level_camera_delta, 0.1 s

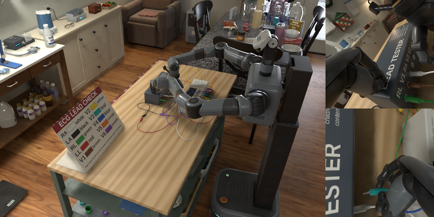R 66 1091 1746, -38 87 -33, 76 49 43, 0, tips 13 35 107, 24 53 109, 6 45 64, -14 42 57. L -45 1029 1690, -9 96 28, 29 29 -91, 0, tips 15 -47 121, 24 -51 125, 6 -52 125, -13 -51 121. Base. Camera 1129, 0 57 82, 100 0 0

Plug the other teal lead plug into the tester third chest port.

R489506505501502502501t506516491i499484488m500500500r500500500 L499509501499500499500t504479489i499517492m500509495r500500500 B500500500
